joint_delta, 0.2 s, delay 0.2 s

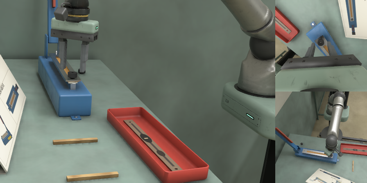R joints -18 47 -22 62 17 74 118, 689 82 121, 0 0 -100, 87 -50 0, 42. Torso joints 445. Camera 916 1164 422, -34 -89 -31, -94 33 9

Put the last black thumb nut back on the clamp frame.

R564445532565462484257500
